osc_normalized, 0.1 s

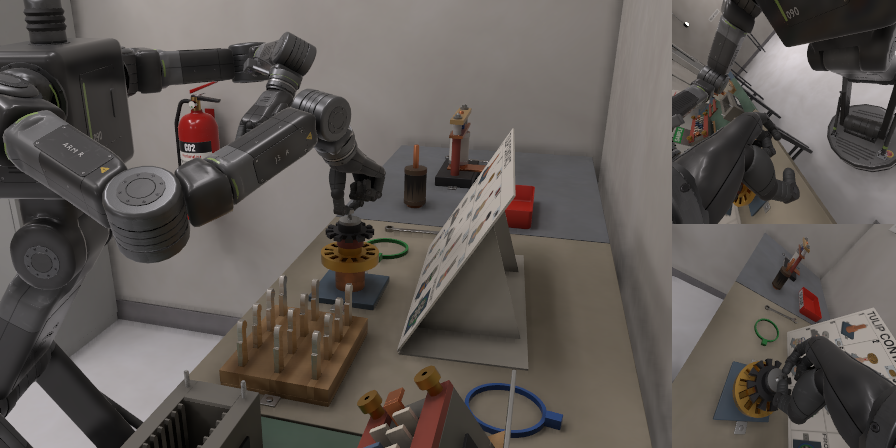R 527 -90 1050, 0 0 -100, 53 85 0, 2, tips 18 34 106, 19 58 108, 7 45 64, -10 42 57, -22 41 52. L 342 80 1102, 0 0 -100, 51 86 0, 29, tips 16 -16 107, 16 -78 108, 6 -43 74, -10 -40 66, -21 -39 59. Base. Camera 554 -1136 1430, -5 93 -36, 100 5 -1

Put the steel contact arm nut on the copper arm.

[0.001, -0.001, -0.011, 0.000, 0.000, 0.000, 0.99, 0.000, 0.000, 0.000, 0.000, 0.000, 0.000, 0.000, 0.000, 0.000, 0.000, 0.000, 0.000, 0.000, 0.000, 0.000, 0.000, 0.000, 0.000, 0.000, 0.000, 0.000, 0.38, 0.000, 0.000, 0.000, 0.000, 0.000, 0.000, 0.000, 0.000, 0.000, 0.000, 0.000, 0.000, 0.000, 0.000, 0.000, 0.000, 0.000, 0.000]
